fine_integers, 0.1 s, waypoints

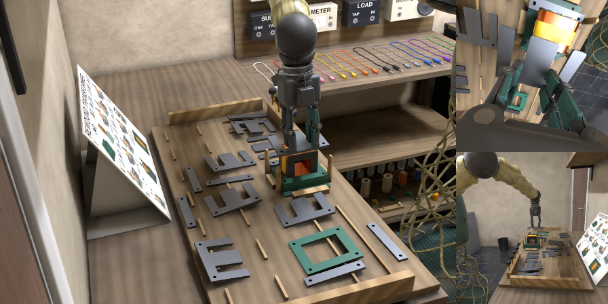R 738 -45 175, 1 12 -99, -96 27 3, 39. Camera 1353 738 728, -41 -76 -51, -86 50 -5
73771,-4508,17456,-18514,24368,1434,3945

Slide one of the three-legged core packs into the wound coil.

73096,-200,15744,-18243,24550,1758,2949
